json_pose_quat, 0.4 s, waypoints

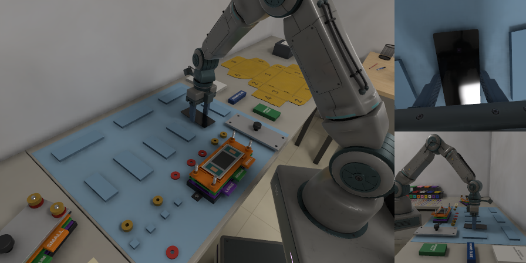R 414 -377 21, 1 0 -100, -65 -76 -1, 62. Base. Camera 412 360 543, 0 -77 -63, -99 -7 9
{"arm": {"position": [0.414, -0.377, 0.021], "rotation": [0.003, -0.937, 0.349, -0.003], "gripper": 0.062}, "base": [0.000, 0.000, 0.000]}

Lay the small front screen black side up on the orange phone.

{"arm": {"position": [0.407, -0.355, 0.067], "rotation": [0.003, -0.914, 0.406, -0.003], "gripper": 0.059}}
